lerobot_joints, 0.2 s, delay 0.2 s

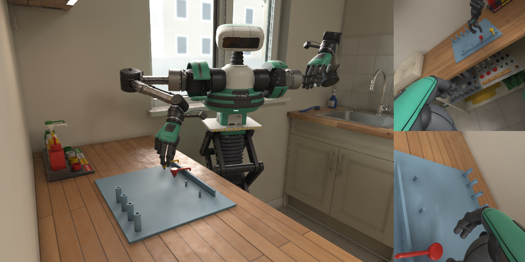R joints 71 97 -81 135 43 -73 76, 378 -393 81, -6 -11 -99, 87 -49 0, 41, tips 15 19 124, 24 75 126, 7 75 125, -10 40 66, -21 39 60. L joints 107 91 -64 129 127 -84 -15, 299 236 337, 0 0 -100, -46 89 0, 96, tips 15 12 123, 21 -106 124, 4 -106 125, -13 -107 122, -28 -104 102. Torso joints 300. Base. Camera 1295 -510 438, -94 23 -26, 24 97 0
{"right_j1.pos": 70.6, "right_j2.pos": 97.1, "right_j3.pos": -81.0, "right_j4.pos": 135.4, "right_j5.pos": 43.2, "right_j6.pos": -73.2, "right_j7.pos": 76.0, "right_grip.pos": 43, "right_thumb_x.pos": 15.1, "right_thumb_y.pos": 18.8, "right_thumb_z.pos": 124.3, "right_index_x.pos": 23.6, "right_index_y.pos": 75.1, "right_index_z.pos": 125.5, "right_middle_x.pos": 6.6, "right_middle_y.pos": 74.6, "right_middle_z.pos": 125.4, "right_ring_x.pos": -9.7, "right_ring_y.pos": 40.1, "right_ring_z.pos": 65.9, "right_little_x.pos": -21.5, "right_little_y.pos": 39.0, "right_little_z.pos": 59.7, "left_j1.pos": 107.0, "left_j2.pos": 91.1, "left_j3.pos": -63.9, "left_j4.pos": 128.8, "left_j5.pos": 127.5, "left_j6.pos": -84.0, "left_j7.pos": -15.3, "left_grip.pos": 100, "left_thumb_x.pos": 15.1, "left_thumb_y.pos": 12.0, "left_thumb_z.pos": 123.1, "left_index_x.pos": 21.1, "left_index_y.pos": -105.7, "left_index_z.pos": 124.2, "left_middle_x.pos": 4.0, "left_middle_y.pos": -106.2, "left_middle_z.pos": 125.3, "left_ring_x.pos": -12.5, "left_ring_y.pos": -106.9, "left_ring_z.pos": 121.5, "left_little_x.pos": -28.1, "left_little_y.pos": -104.4, "left_little_z.pos": 102.2, "t1.pos": 300.0, "forward.pos": 0.0, "left.pos": 0.0, "turn_left.pos": 0.0}

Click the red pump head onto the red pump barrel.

{"right_j1.pos": 69.3, "right_j2.pos": 94.7, "right_j3.pos": -81.8, "right_j4.pos": 136.6, "right_j5.pos": 40.9, "right_j6.pos": -74.9, "right_j7.pos": 79.2, "right_grip.pos": 43, "right_thumb_x.pos": 14.4, "right_thumb_y.pos": 18.9, "right_thumb_z.pos": 124.3, "right_index_x.pos": 23.5, "right_index_y.pos": 75.2, "right_index_z.pos": 125.5, "right_middle_x.pos": 6.6, "right_middle_y.pos": 74.6, "right_middle_z.pos": 125.4, "right_ring_x.pos": -9.7, "right_ring_y.pos": 40.0, "right_ring_z.pos": 66.0, "right_little_x.pos": -21.4, "right_little_y.pos": 38.7, "right_little_z.pos": 59.9, "left_j1.pos": 107.0, "left_j2.pos": 91.1, "left_j3.pos": -63.9, "left_j4.pos": 128.8, "left_j5.pos": 127.5, "left_j6.pos": -84.0, "left_j7.pos": -15.3, "left_grip.pos": 100, "left_thumb_x.pos": 15.1, "left_thumb_y.pos": 12.0, "left_thumb_z.pos": 123.1, "left_index_x.pos": 21.1, "left_index_y.pos": -105.7, "left_index_z.pos": 124.2, "left_middle_x.pos": 4.0, "left_middle_y.pos": -106.2, "left_middle_z.pos": 125.3, "left_ring_x.pos": -12.5, "left_ring_y.pos": -106.9, "left_ring_z.pos": 121.5, "left_little_x.pos": -28.1, "left_little_y.pos": -104.4, "left_little_z.pos": 102.2, "t1.pos": 300.0, "forward.pos": -0.1, "left.pos": -0.1, "turn_left.pos": 0.0}
